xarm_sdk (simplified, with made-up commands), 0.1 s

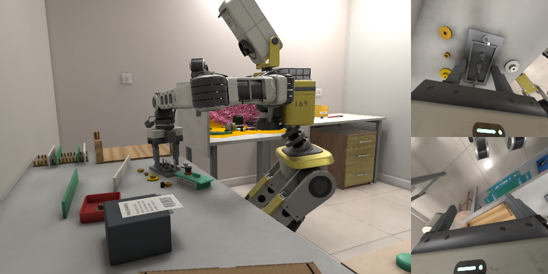R 310 -171 914, 0 0 -100, 0 100 0, 110. L 416 179 773, -1 2 -100, -82 -58 0, 60. Base. Camera 284 1124 1022, 0 -99 -17, -100 1 -2
right.set_servo_cartesian([309.6, -171.2, 914.4, -180.0, 0.0, 180.0])
right.set_gripper_position(850)
left.set_servo_cartesian([415.9, 178.6, 773.2, 179.9, 1.2, -54.9])
left.set_gripper_position(461)
base.move(0.0, 0.0, 0.0)

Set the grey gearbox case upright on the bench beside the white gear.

right.set_servo_cartesian([309.5, -171.3, 915.1, -180.0, 0.0, 180.0])
left.set_servo_cartesian([414.5, 176.5, 802.8, 179.9, 1.2, -54.9])
